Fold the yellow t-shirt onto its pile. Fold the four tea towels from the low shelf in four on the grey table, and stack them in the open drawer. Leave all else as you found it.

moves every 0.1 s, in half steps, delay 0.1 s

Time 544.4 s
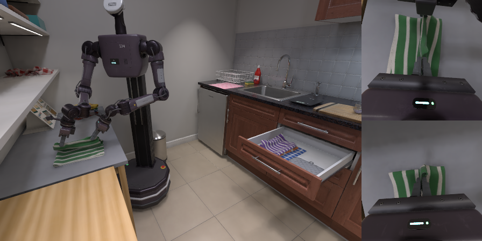C523 R325630466459590487459495591003e328572555 L361630483439575476459495591003e464577551

R511524474504500501500 L513526474506500501500
R510522476 L510524478
R509520482501500502500 L509520482501498502500
R508516485 L507518487503500503500
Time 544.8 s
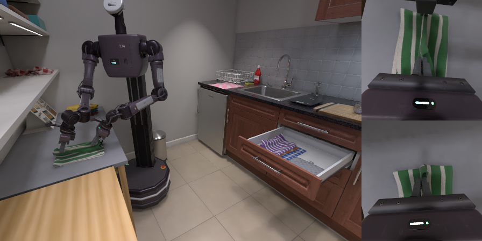C523 R328636460458590490459491591003e336571548 L363636477438575479459491591003e462577546

R504512491502500500500 L506514491
R503508495 L504508493
L503504497
hold
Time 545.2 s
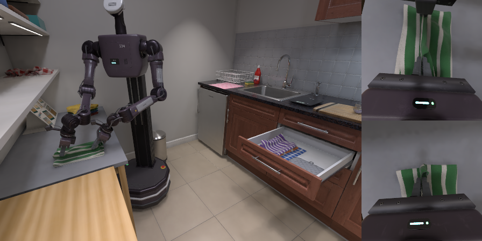C523 R329640457458590491459490591003e340570545 L364639474437575480459489591003e461576544

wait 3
R500498502
hold
hold
R500498500 L503500497
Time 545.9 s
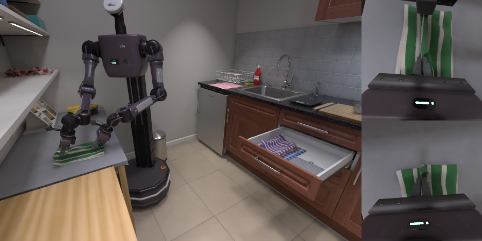C523 R329640457458590491459490591003e340570545 L365639474437575480459490591003e461576544

R500498498 L506500491
R501498496 L507498487
R503500495 L508498485
R503500495 L507500487
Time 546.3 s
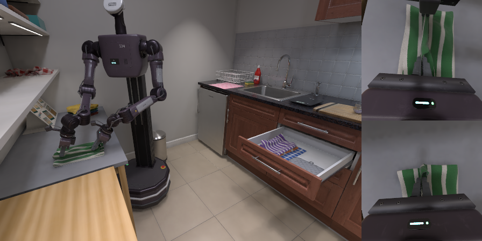C523 R329640457458590491459490591003e340570544 L365640472437575480459490591003e460576543

R501498496500500502510 L507500489500500500510
R501496494500500502507 L506498491500500500507
R504498493500500500518 L506498491500500498518
R504498493 L506498491
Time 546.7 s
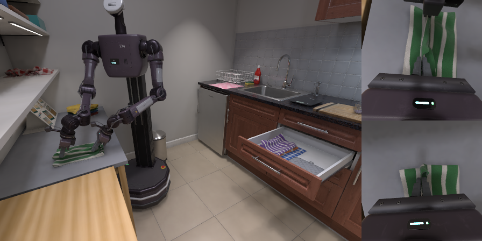C523 R330640455457590491459490591007e341569542 L367640469437575480459489591003e460575541

R506498491500500500518 L504498491500500500518
R506498491 L504498491
R506498491500500500522 L504498491500500500532
R504498493 L504498491
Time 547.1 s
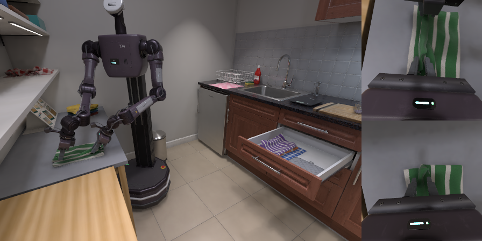C523 R331640452457590491459490591032e343567540 L368640467437575480459489591024e460575539

R504496491 L506498491
R507496487 L507498487
R511496482 L509498482
R512494478 L512494476
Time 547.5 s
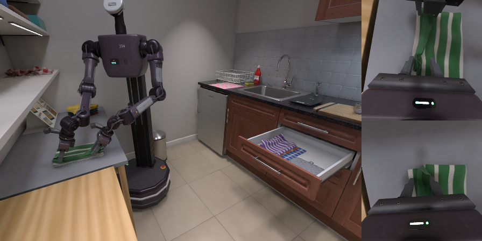C523 R332640450457590491459489591042e345565537 L369640464437575480459489591042e460574537

R512488476 L513488474
R509474482 L511476482
R504462493 L506466493
R498462508 L498462508
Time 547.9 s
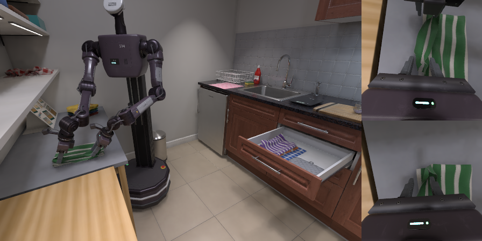C523 R335637444457590491459489591042e348561532 L372637459437575480459489590042e460573534

R493468521 L493466519
R489476526 L490474524
R490482524 L490484522
R494490515 L492492515
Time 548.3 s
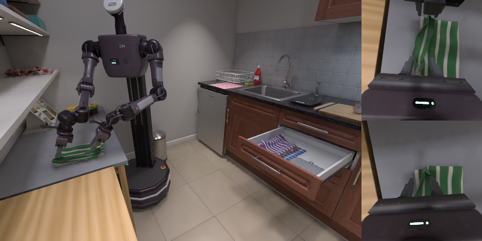C523 R333630447458590491459490591042e343564535 L371630461437575480459490591042e461573536

hold
hold
hold
R499504506499500498508 L500506502498500500511
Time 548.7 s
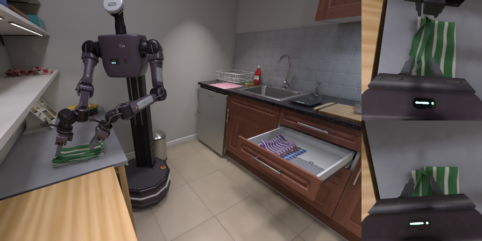C523 R333629449457590491459489591042e341565537 L370629463437575480459489590042e461574537

R496512507497502495524 L497514503497502497532
R494520507497502495500 L495522505498504493500
R496526507498504493537 L495526503496504493540
R497530505496504493500 L498528501496502493534
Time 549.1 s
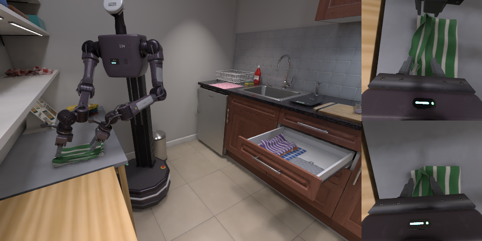C523 R332632449460591490460492591050e342566538 L369632463439577480460492591056e460574536

R499530504495504495500 L500530502498502493500
R501528504 L500530500
R501528504 L501528502498502500500
R500522502 L501520502
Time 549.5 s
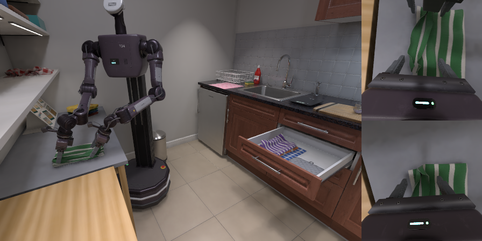C523 R332639450463592490462495592079e345567540 L368639463442579480461495592090e459573535

R500512500500500500494 L501512502500500500497
R502504499 L500506500
R502500499500500500487 L500502500500500500493
R500498498 L500498500
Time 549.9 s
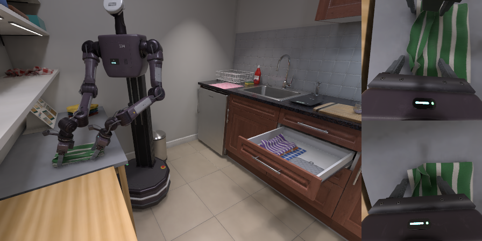C523 R332643450463592490462495592075e346566538 L369643463442579480462495592090e458573535

R501498496502500500494 L502498499500500500492
R501498496
R503498497500500500494 L502500499500500500496
R502498499500500500500
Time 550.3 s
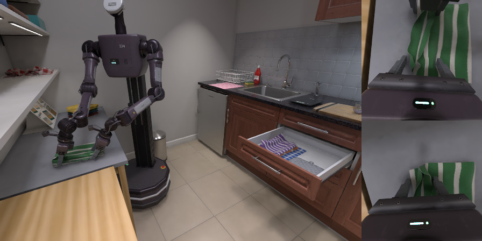C523 R332643448463592491462494592060e347565536 L369643462442579480462495592080e458573534

R502498499 L502500500
R502500499 L502502500
R501504502 L500504502
R500504502 L500504502
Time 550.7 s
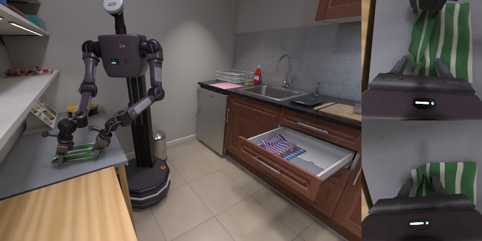C523 R333644447463592491462494592054e348564535 L369644462442579480462495592076e458573534

R499502504500500500495 L500504502500500500493
R499500504502498500500 L499504506502500500500
R497500505502498500489 L498504508502500500485
R496500507502500500500 L497506512502500500500
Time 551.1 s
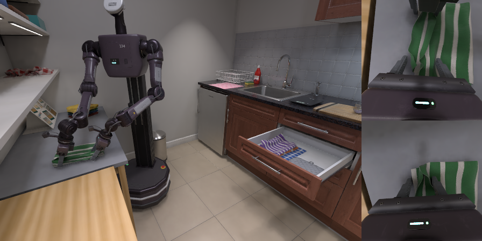C523 R333645448463592491462493592054e348563534 L369644462441579480462495592076e458573534

R496500507502500500495 L497506514502500500477
R496500509502500500500 L496504516504500501500
R496500509502500500494 L497504512504500499490
R498500508501502502500 L497504512
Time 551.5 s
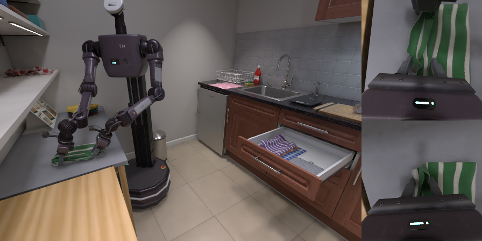C523 R332645448463592492461492592038e348563535 L368644463441578480461494592053e458573535

R499500506503502503494 L498504510504500501492
R498500508504500501500 L497504512
R496500507504500501495 L499504510504500501492
R496500507506500501500 L497504512
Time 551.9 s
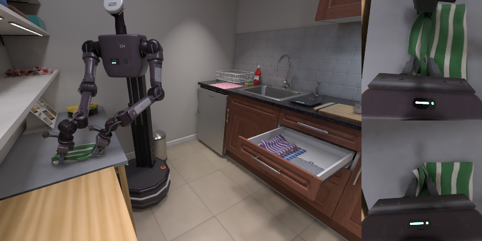C523 R332645449461592495462490592027e348563534 L368644464440578482461492592038e457573535

R498500508506500501494 L498504510504500499493
R498500508505500503500 L499504512506502501500
R496500507505500503494 L500504508508500502492
R496502509506500501500 L497504512510500502500
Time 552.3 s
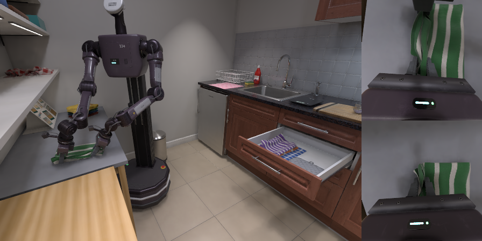C523 R332644450460592498462485591017e348561532 L367644466439578484462489592023e457573535

R498502510502500500496 L497504512510500502492
R497502512 L497506514
R495502511502500500495 L496506516502502499494
R493502513502500500495 L496506517502502499494
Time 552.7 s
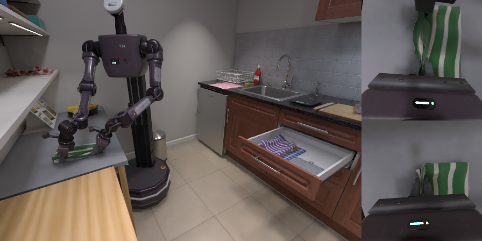C523 R332644450459591500462483591009e348561532 L367644467438577488461483591011e456573534

L496508517
R493504511
hold
hold
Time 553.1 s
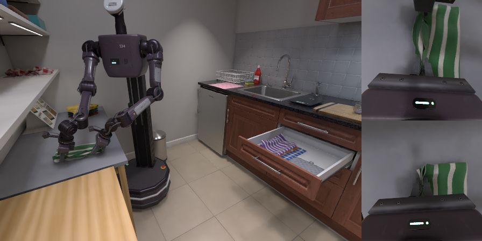C523 R331644451459591500462483591007e348562532 L366644468438577488461483591008e456573535

hold
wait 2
R496496509499500498500 L499500514499502498500
R495488513495500497500 L498492518497502497500
R492480515492500498500 L498482518493500496500
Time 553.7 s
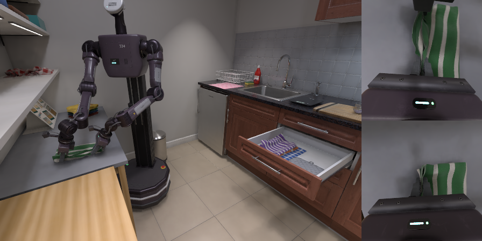C523 R331644452460592499461484591006e347563533 L366643468438577488462484591008e456573535

R492472516491500496500 L498474516491498496500
R497468514491500496500 L500470515491498496500
R499466512490500498500 L501468511491500496500
R499466512488498497500e476516531 L499468510489500495500
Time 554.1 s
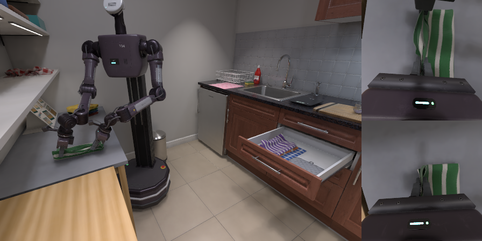C523 R330638455463592493461492592006e343568541 L365637471441578482461491592008e460575540

R499468512489498495500e476516531 L499470510489498495500
R499474510493500496500 L499474510493500496500
R500480508494500499500 L500480508494500499500
R499490504496500499500 L501490504496500499500
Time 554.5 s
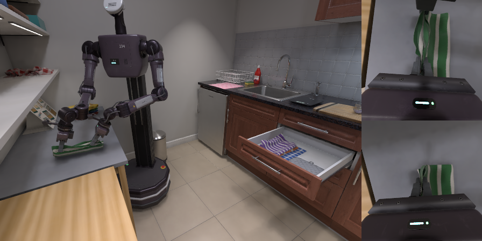C523 R330632457465593486460499592006e338571548 L365631473443579476460499592008e463576543

hold
R501498502 L502498500
hold
hold
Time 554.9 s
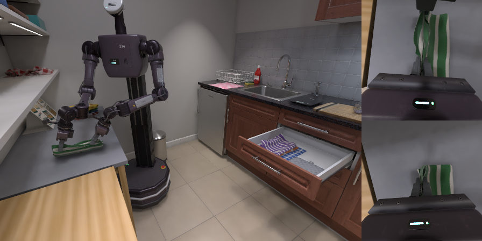C523 R330631457466593485460500592006e337572549 L365631473443579476460500592008e463576543

hold
R499494506498500500500 L500494506498500500500
R499488512495502497500 L501486511495502497500
R499480518493502496500 L502478515493502494500
R498474522491502496500 L504470517491502494500
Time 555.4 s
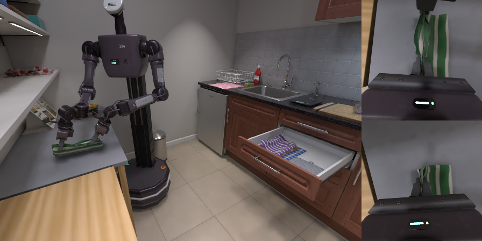C523 R330630458467593484460502592006e336573551 L366629474444579475461502592008e464576543

R499468527489504493500 L507464520487504493500
R503466528488506491500 L512462519486506490500
R506466526486506490500 L514462518485506488500
R509466523486506490500 L517464515485506488500
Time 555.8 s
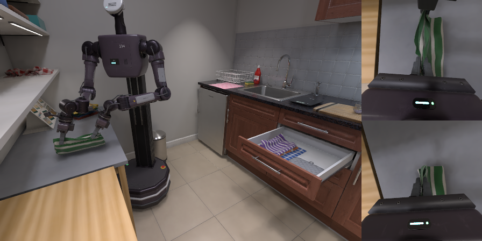C523 R330623463471593477463511592006e333575559 L367622478448580469464512592008e468576545

R512468517487504493500 L520468511486504490500
R515470514487504493500 L520472509486504490500
R518472509487506493500 L523474506488506491500
R521474507487508493500 L526476502492506492500
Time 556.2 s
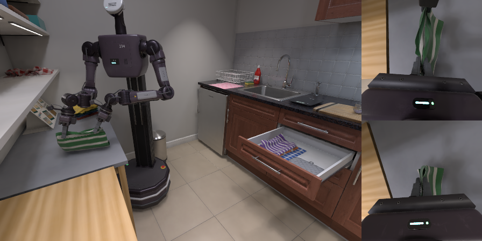C523 R333616468477592469468523592006e332577566 L370615480454580462469525592007e474574544

R526476504489508493500 L530478497492506492500
R529478501490506491500 L534478494492506492500
R532478498490506491500 L536480488491506494500
R536478495489508493500 L539482485491506494500
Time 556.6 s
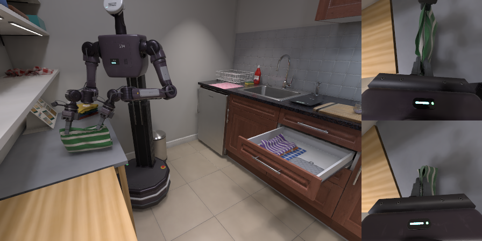C523 R338611468482591463474532591006e333577569 L377610480457580459475533591007e479572543

R541480492489508493500 L542484480492506492500
R544482488491506494500 L545486476492506492500
R540484488491506494500 L540488479493506494500
R534486488493506494500 L534492482495504495500
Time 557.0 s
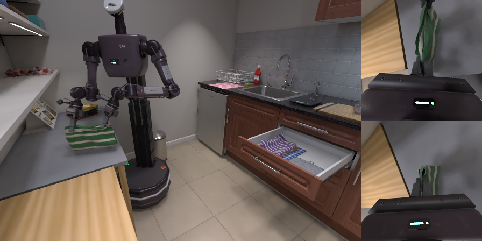C523 R347607467485589457481540590006e335577567 L386606475459580456481540590007e484570543

R527490492495504495500 L524494486495502495500
R517494496497502497500 L517496490497502497500
R508496500 L507498496
L502498500
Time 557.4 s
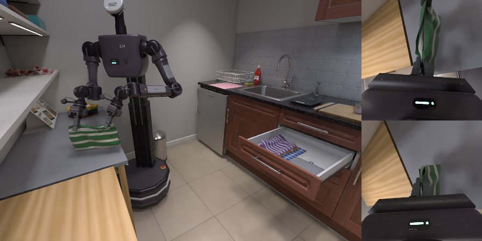C523 R353606464486588454485544589006e338577565 L392605471460579454485543589007e487569543

R500498502
hold
hold
L500500502
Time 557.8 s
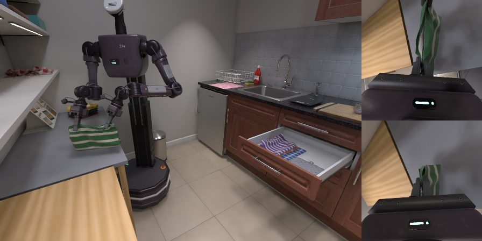C523 R354605464486588454485544589006e338577564 L392605471460579454485543589007e487569543

hold
hold
hold
hold
B502501504
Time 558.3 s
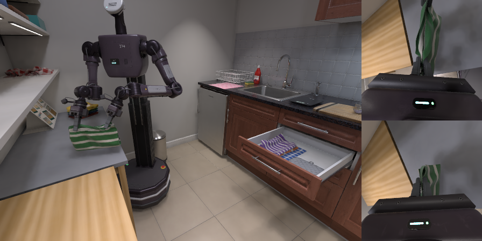C523 R354606464486588454485544589006e338577564 L392605471460579454485543589007e487569543

B505502510
B509504517
B512506523
B515507529
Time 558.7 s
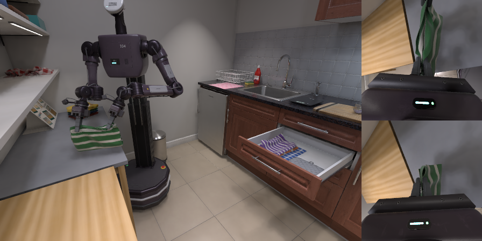C523 R359605460488588454482544588006e339577560 L397605468462579453481543588007e489569543

B518508535
B521509541
B524511546
B526512551
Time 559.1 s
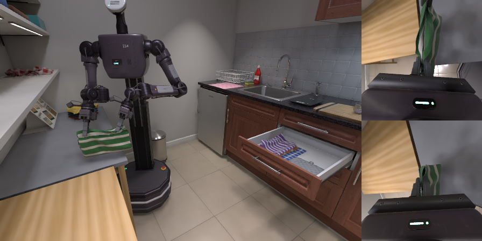C523 R377605447494588453472544585006e345577545 L414605459468580449471543585007e496569544

B528514556
B530515561
B533516564
B535517568
